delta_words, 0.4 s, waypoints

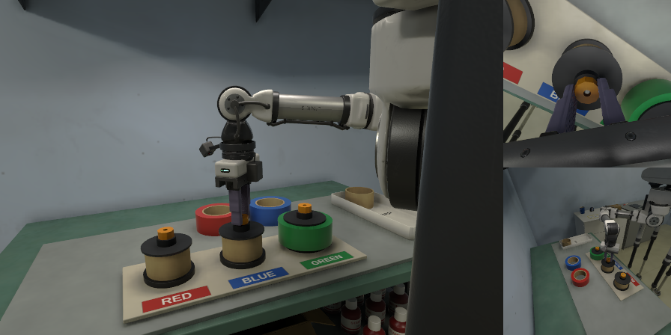R -30 228 610, 0 100 0, 39 0 92, 27. Base. Camera 1140, -1 21 98, 100 4 0

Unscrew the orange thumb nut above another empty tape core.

R near 1 ccw 3 open 10 B500500500
